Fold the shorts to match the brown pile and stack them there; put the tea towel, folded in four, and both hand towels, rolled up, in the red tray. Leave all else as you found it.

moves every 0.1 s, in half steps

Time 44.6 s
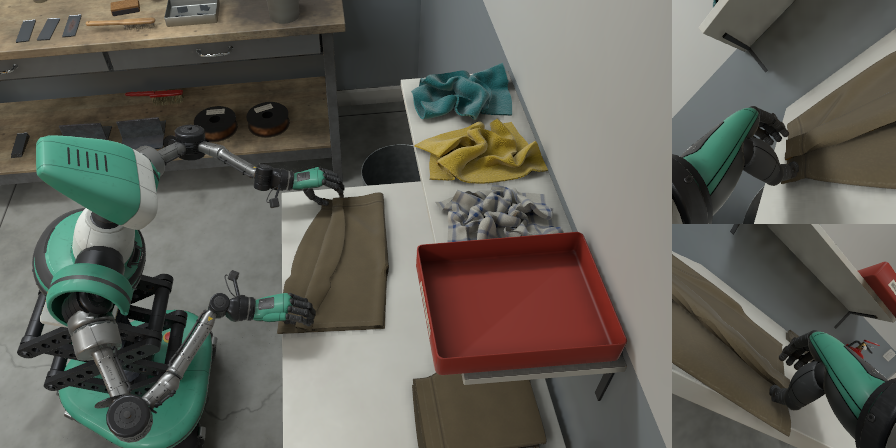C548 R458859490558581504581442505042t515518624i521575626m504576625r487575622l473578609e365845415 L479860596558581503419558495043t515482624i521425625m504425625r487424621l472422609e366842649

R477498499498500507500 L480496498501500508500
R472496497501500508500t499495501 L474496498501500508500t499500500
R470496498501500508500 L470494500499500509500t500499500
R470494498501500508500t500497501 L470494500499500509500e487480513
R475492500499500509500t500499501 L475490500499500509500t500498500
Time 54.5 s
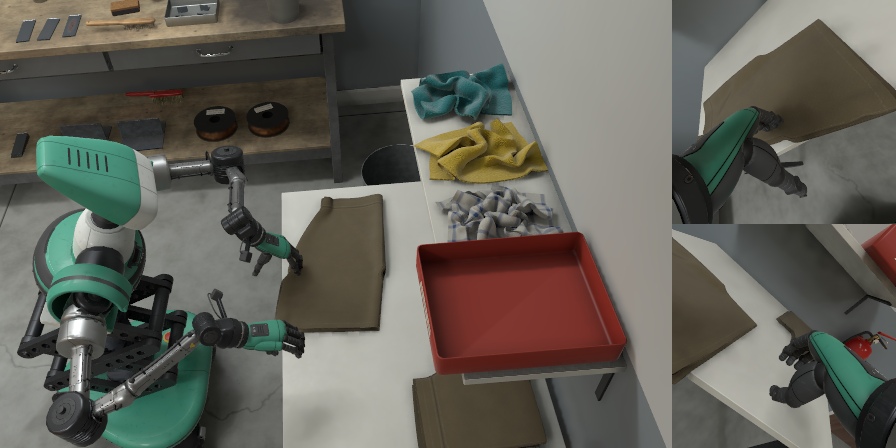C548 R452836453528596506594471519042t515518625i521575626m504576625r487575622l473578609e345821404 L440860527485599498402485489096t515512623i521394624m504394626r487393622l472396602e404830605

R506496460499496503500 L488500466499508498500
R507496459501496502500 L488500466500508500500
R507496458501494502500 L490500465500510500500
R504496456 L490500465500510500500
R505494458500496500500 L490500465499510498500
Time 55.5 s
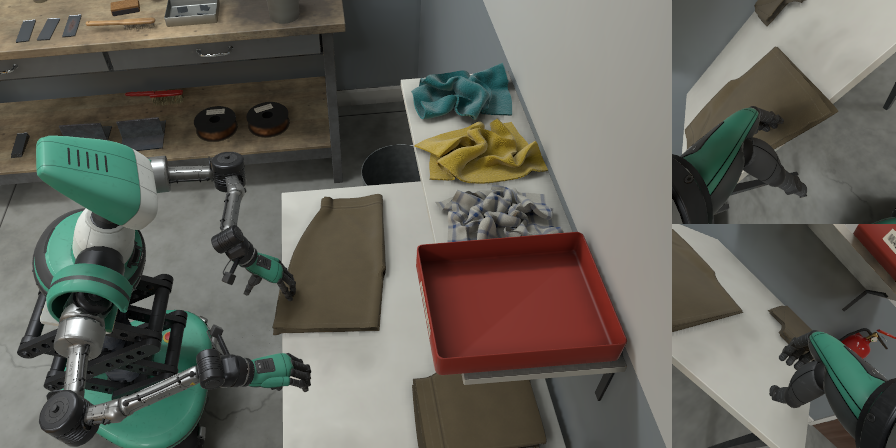C548 R456835430526596508592473528042t515518625i521575626m504576625r487575622l473578609e343819403 L435860509486599501401486507096t515512623i521394624m504394626r487393622l472396602e406825593

R506498460499496503500 L492500465500512500500
R506498460498496501500 L492500463500510500500
R504498461500494500500 L491500461500506500500
R503500459500494500500 L492500458
R505500458500494500500 L493500454
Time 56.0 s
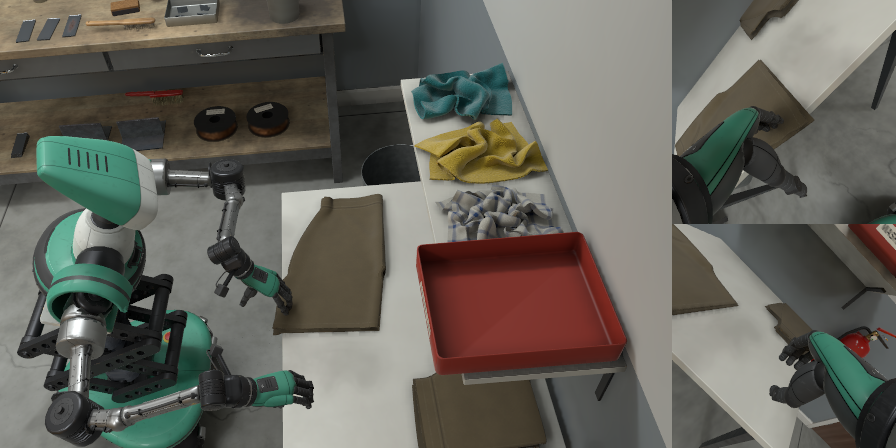C548 R458834419524597509591474532042t515518625i521575626m504576625r487575622l473578609e345821404 L434860498486599503402486514096t515512623i521394624m504394626r487393622l472396602e406825584

R505500458500494500500 L492500452
R504498461500496500500 L490500453e495480460
R503498465498496501500 L490500457e495466466
R502498470498494501500 L492496463497500499500e495464472
R504500480500494500500 L490492472498500494500e495472479
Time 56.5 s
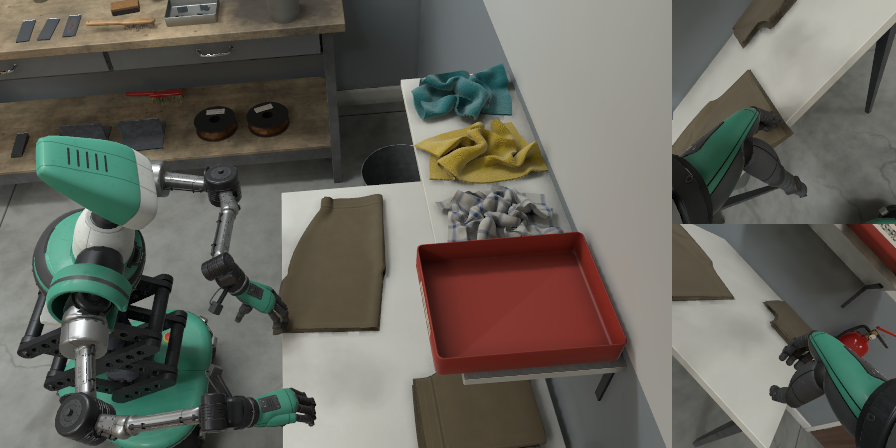C548 R459834409524597510589474537042t515518625i521575626m504576625r487575622l473578609e350824405 L432860486486599502402486514096t515512623i521394624m504394626r487393622l472396602e405819573

R506498485500494500500 L489484479497500491500e496470487
R506496492500492500500 L486462484497502486500e495450491
R504494494500492500500e521504506 L485440488497500484500e490426497
R503494497500492500500e516500505 L487438492497500486500e488430496
R502492499 L490450497499500490500e489452499
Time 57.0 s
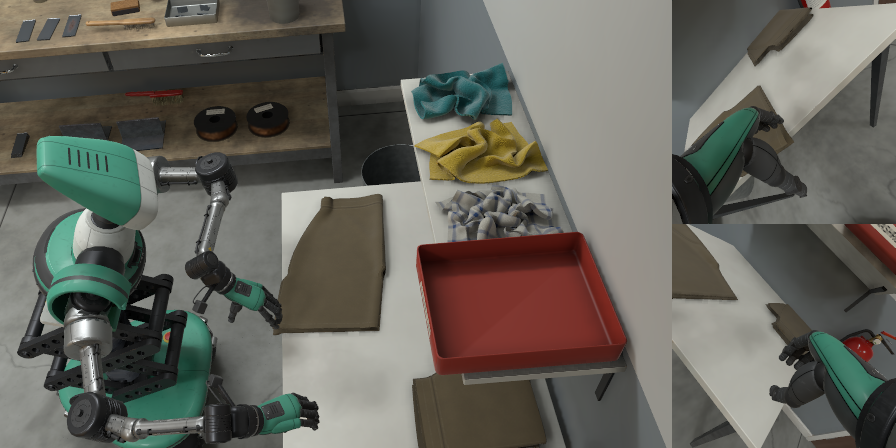C548 R461833407523597512586474543042t515518625i521575626m504576625r487575622l473578609e355825406 L429850482498600500401498515096t515512623i521394624m504394626r487393622l472396602e403804571

R503498501500498500500 L496474499
L500490500
L500498500
hold
hold
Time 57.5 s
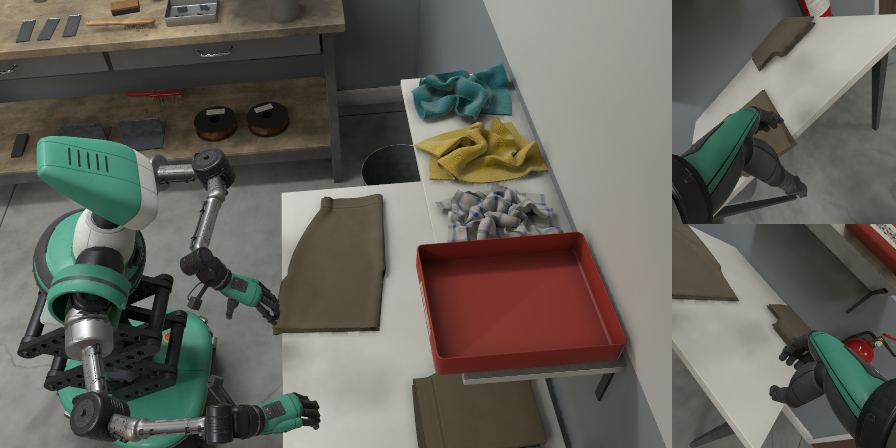C548 R461833407523597512586474544042t515518625i521575626m504576625r487575622l473578609e356825407 L429846482500600500401500515096t515512623i521394624m504394626r487393622l472396602e402802571

hold
R498498501
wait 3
B501500501
B506499506
B513497513
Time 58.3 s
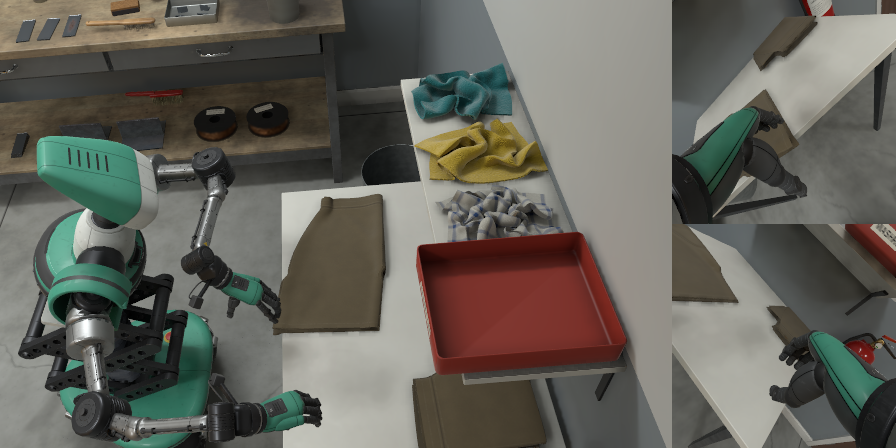C548 R463832408523596512585474545042t515518625i521575626m504576625r487575622l473578609e358825407 L431846483500600500401500513096t515512623i521394624m504394626r487393622l472396602e403802571

R504502501 B520496519
B525495524
B529494528
B532494531
B533494532
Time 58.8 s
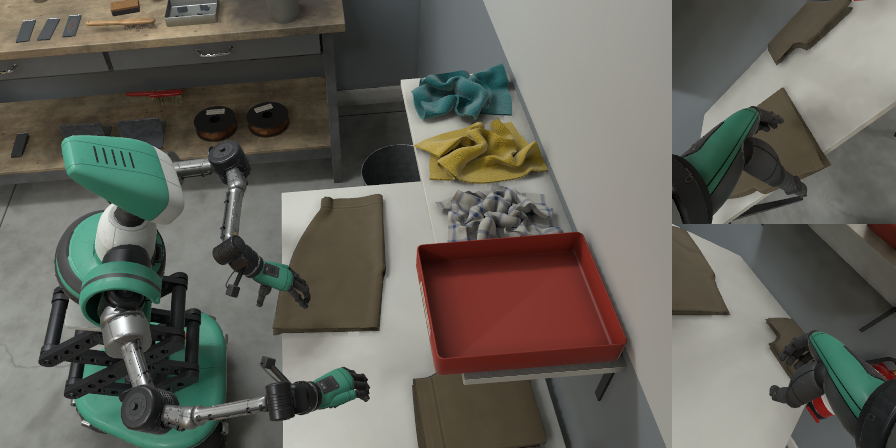C548 R490833422522597515580474554042t515518625i521575626m504576625r487575622l473578609e383825410 L450846493500600500400500504096t515512623i521394624m504394626r487393622l472396602e413802578

B533494532
B532494531
B529494528
B524495523
B518496518
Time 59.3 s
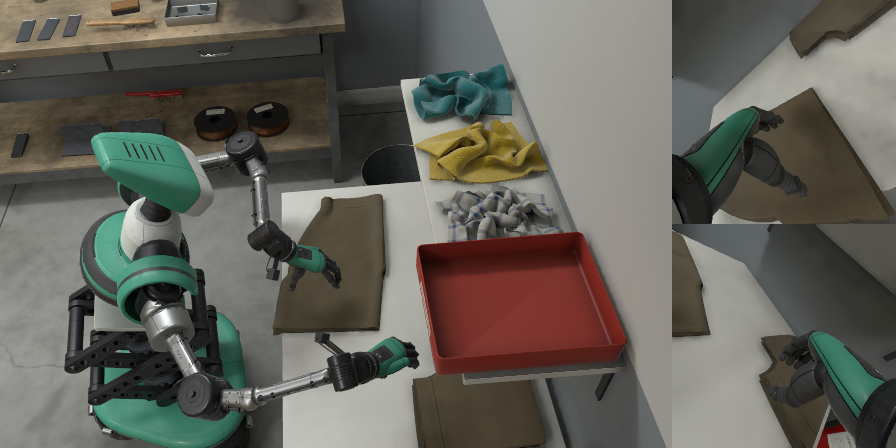C548 R516833439520597517575474561042t515518625i521575626m504576625r487575622l473578609e412825416 L469847506500600500400500493096t515512623i521394624m504394626r487393622l472396602e423802587

B512498511
B505499505
hold
hold
hold
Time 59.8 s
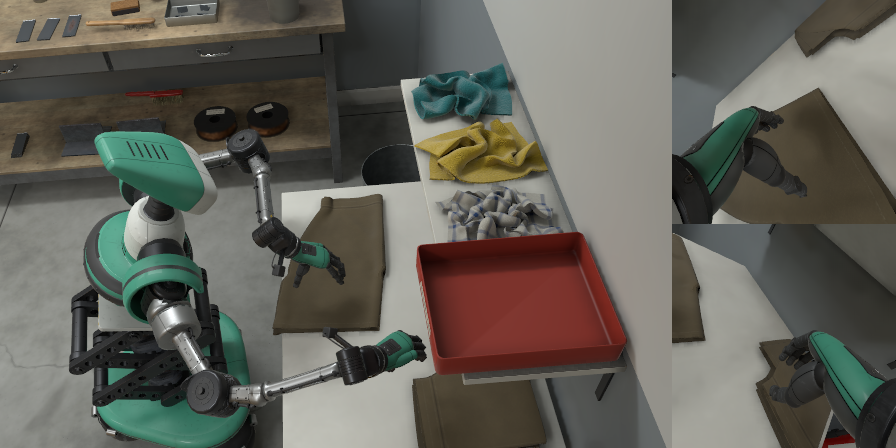C548 R519833442520597517574474562042t515518625i521575626m504576625r487575622l473578609e417825418 L471846508500600500400500492096t515512623i521394624m504394626r487393622l472396602e425802588

hold
hold
hold
hold
R494500515500498500500t500498500i500502500m500502500r500503500l500503500 L499492522499500498500
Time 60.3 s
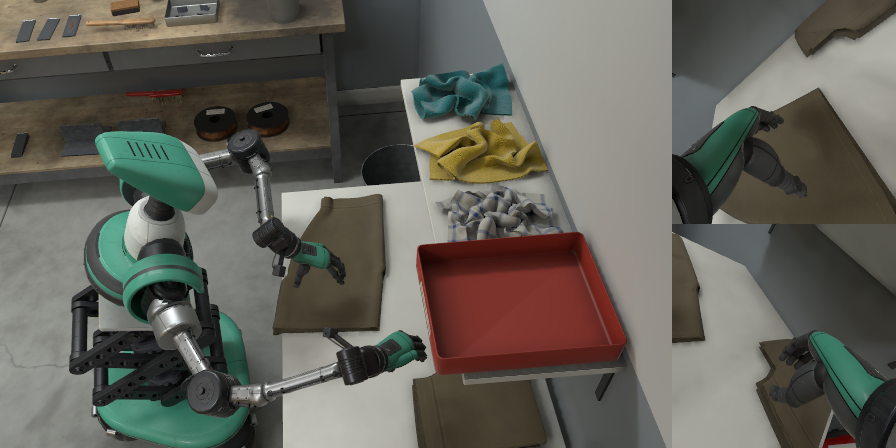C548 R519833442520597517574474563042t515518625i521575626m504576625r487575622l473578609e417825418 L471846508500600500400500492096t515512623i521394624m504394626r487393622l472396602e425802588

R491500530498494501500 L500484549
R484498548497490503500l500502500 L501476578501500496500
R481500561497488503500 L499470596502500493500e484488590
R479502570497488503500 L497468602500502494500e475486599
R478502573497488503500 L497468602500502494500
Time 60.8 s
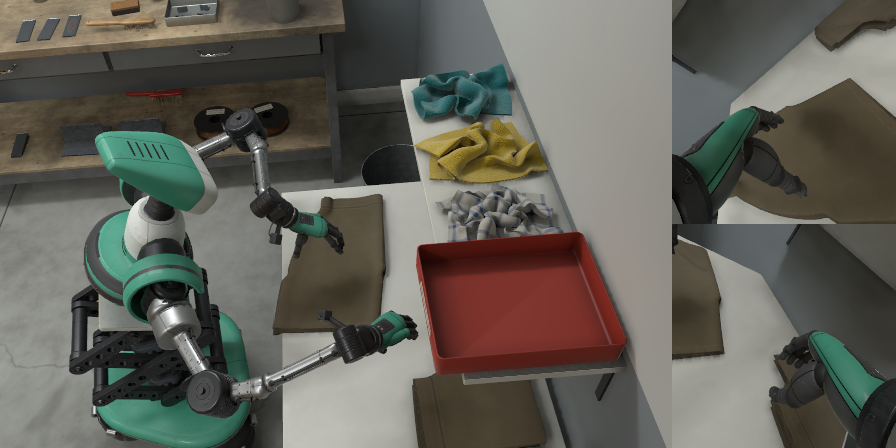C548 R514833457516597516568478570046t515517625i521577626m504578625r487578622l473580609e417825418 L470839531505600500400505493096t515512623i521394624m504394626r487393622l472396602e421800609

R480502572497488503500 L499470602502500493500
R481506574497488503500 L499474602502500493500
R482504578497488503500 L498474600501500496500e454504583
R482504578497488503500 L495476599501500496500e447504581
R483504580497488503500 L494478595502502493500e443504574
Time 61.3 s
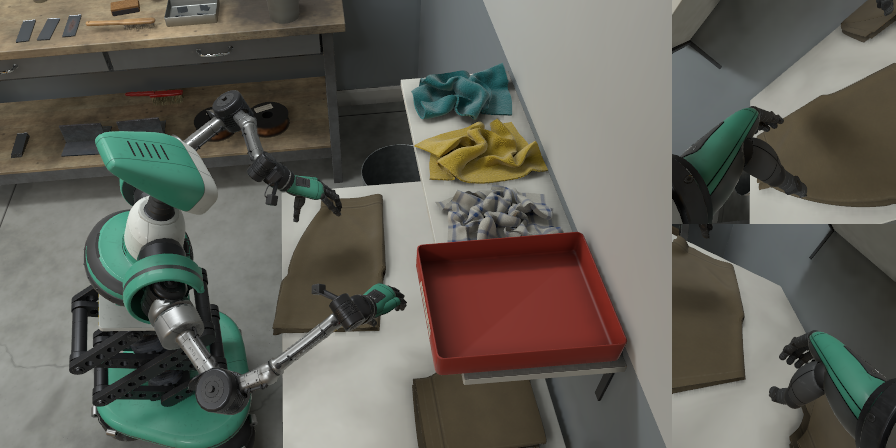C548 R509835477511598514560482578046t515517625i521577626m504578625r487578622l473580609e420828420 L469833558512599500401512493096t515512623i521394624m504394626r487393622l472396602e409801632

R483506582497488503500 L494482595502502493500e439508569
R484506584497488503500 L496484594502500493500
R484508584497488503500 L496488594501500496500
R485508585497486503500 L495488592501498496500
R486508589496484501500e537506536 L493490591501498496500
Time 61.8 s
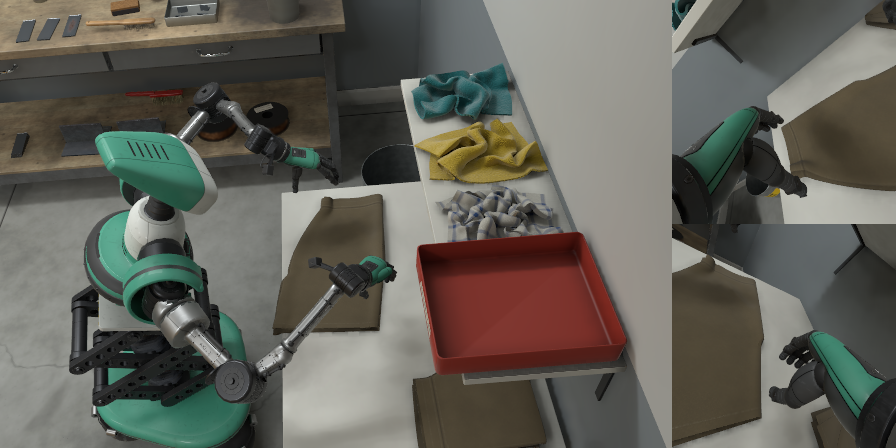C548 R504837500507599511551487585046t515517625i521577626m504578625r487578622l473580609e429831428 L468829583517598501402517493096t515512623i521394624m504394626r487393622l472396602e392805649

R485508594496482501500e541504541 L492492589501498496500
R485510598496482501500e544506549 L490494590501496496500e430516536
R486514602496482501500 L488496590501494496500e428514531
R487512604496482501500 L486494589
R485514606496482501500 L483494588501496497500
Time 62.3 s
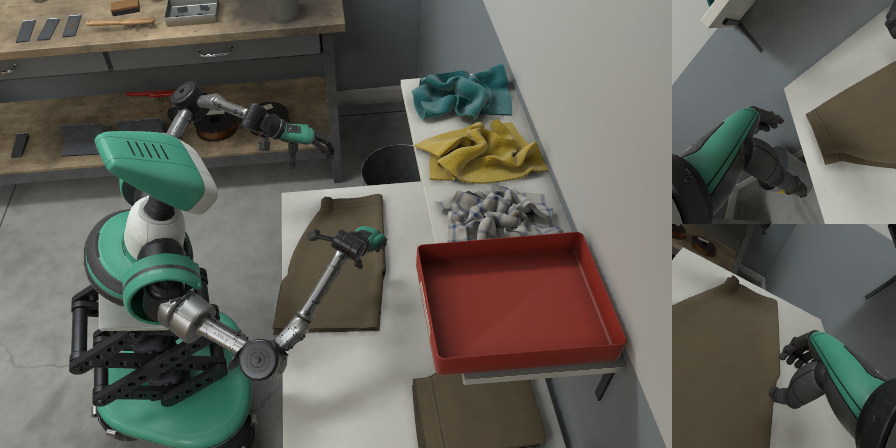C548 R500840524504600508537491592046t515517625i521577626m504578625r487578622l473580609e441832442 L465828604521598502403521491096t515512623i521394624m504394626r487393622l472396602e373810659

R485518606496482501500 L485496587501496496500
R489518605496482501500 L486496583501496496500
R490518601496482501500 L485496579501496497500
R488516597496482501500 L485496575501496496500
R489518592496482501500 L486496572501494496500
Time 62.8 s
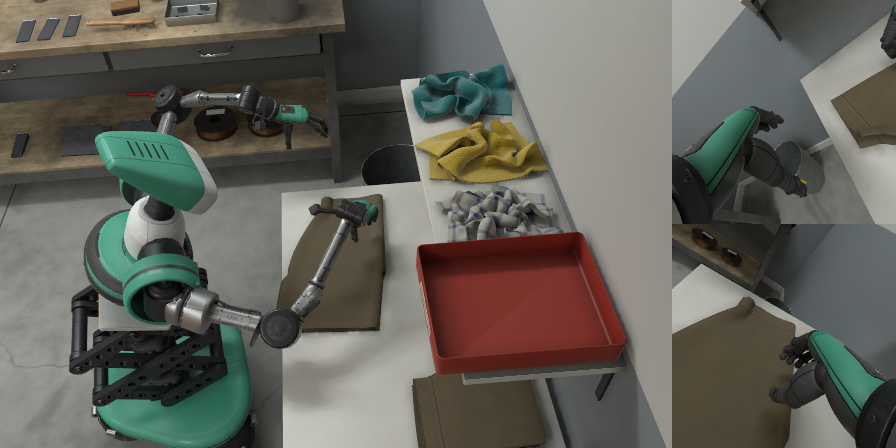C548 R496846554501600504519496598046t515517625i521577626m504578625r487578622l473580609e450833463 L461827628525597503404525487096t515512623i521394624m504394626r487393622l472396602e356815662

R492518587496484499500 L490498569501494497500
R494518582496488499500e512488568 L490500565502496499500
R495520578496492499500 L491500560500496500500
R494520576496492499500 L490498558500494500500
R493518572496492499500 L491498556500494500500
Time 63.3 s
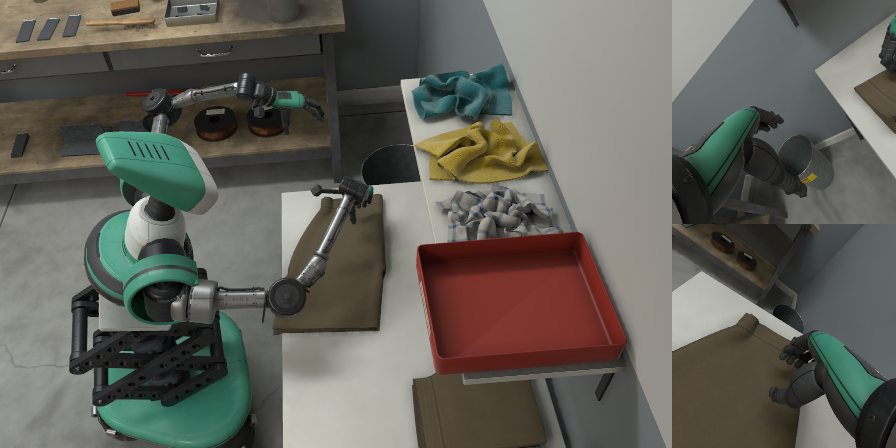C548 R494851576500600499509501600046t515517625i521577626m504578625r487578622l473580609e452830483 L458827645525597505405526483096t515512623i521394624m504394626r487393622l472396602e347817661

R494520570496492499500 L491500554500494500500
R495522567496492499500 L492500551500494500500
R496520563497492499500 L492498545502494499500
R498516549497492499500 L493498536
R499512534 L496498525500496500500
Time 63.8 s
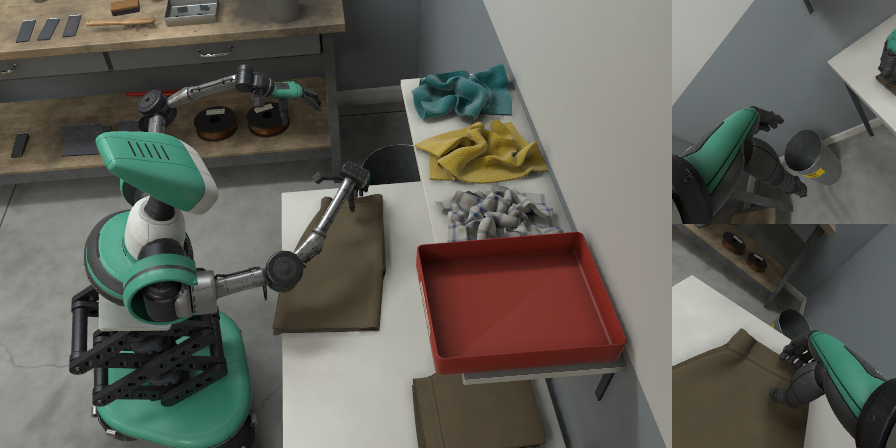C548 R493856591500600495501505600046t515517625i521577626m504578625r487578622l473580609e450828502 L456827657525597506406526478096t515512623i521394624m504394626r487393622l472396602e343818661

R499506517
R499502504500500500500 L499500503
hold
hold
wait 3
L501500497
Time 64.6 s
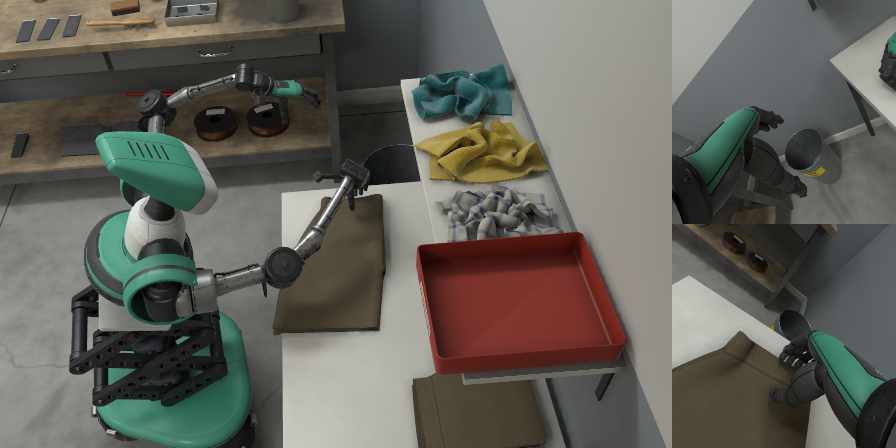C548 R493857593500600495501505600046t515517625i521577626m504578625r487578622l473580609e449827505 L456827658525597506406526477096t515512623i521394624m504394626r487393622l472396602e343818661

hold
L499498498
hold
R500498500
R500500500
R500506500
R498512501500498500500
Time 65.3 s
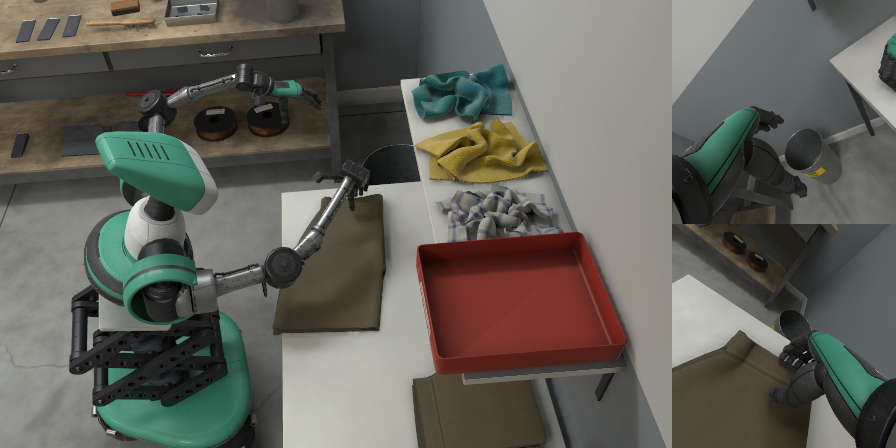C548 R493858593500600495501505600046t515517625i521577626m504578625r487578622l473580609e449827505 L456827658525597506406526477096t515512623i521394624m504394626r487393622l472396602e343818661

R498518501502498499500
R496520501502498499500
R497520499
R496518501502498499500
R498514501
